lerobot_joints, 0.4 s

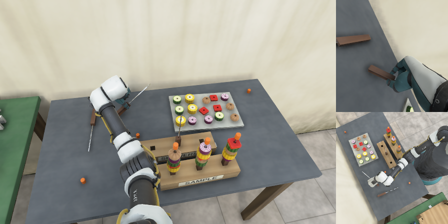R joints 41 27 66 3 -74 0, 575 -532 57, -18 -28 -94, 95 -30 -9, 4, tips 15 34 124, 16 60 125, 7 45 63, -10 42 56, -22 41 51. Torso joints 299. Base. Camera -8 -178 791, 44 -48 -76, -71 -70 4
{"j1.pos": 40.8, "j2.pos": 26.9, "j3.pos": 65.9, "j4.pos": 2.6, "j5.pos": -74.1, "j6.pos": -0.2, "grip.pos": 4, "thumb_x.pos": 15.3, "thumb_y.pos": 33.9, "thumb_z.pos": 123.8, "index_x.pos": 15.5, "index_y.pos": 60.3, "index_z.pos": 125.0, "middle_x.pos": 6.7, "middle_y.pos": 45.0, "middle_z.pos": 63.2, "ring_x.pos": -10.3, "ring_y.pos": 41.9, "ring_z.pos": 56.2, "little_x.pos": -21.7, "little_y.pos": 40.9, "little_z.pos": 51.2, "t1.pos": 298.8, "forward.pos": 0.0, "left.pos": 0.0, "turn_left.pos": 0.0}

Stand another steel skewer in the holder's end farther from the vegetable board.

{"j1.pos": 34.0, "j2.pos": 23.4, "j3.pos": 77.2, "j4.pos": -14.0, "j5.pos": -81.3, "j6.pos": -6.0, "grip.pos": 0, "thumb_x.pos": 19.2, "thumb_y.pos": 63.0, "thumb_z.pos": 111.5, "index_x.pos": 21.4, "index_y.pos": 33.1, "index_z.pos": 111.7, "middle_x.pos": 6.7, "middle_y.pos": 45.2, "middle_z.pos": 63.0, "ring_x.pos": -10.6, "ring_y.pos": 42.2, "ring_z.pos": 55.6, "little_x.pos": -21.2, "little_y.pos": 40.7, "little_z.pos": 51.3, "t1.pos": 298.8, "forward.pos": 0.1, "left.pos": 0.1, "turn_left.pos": 0.0}
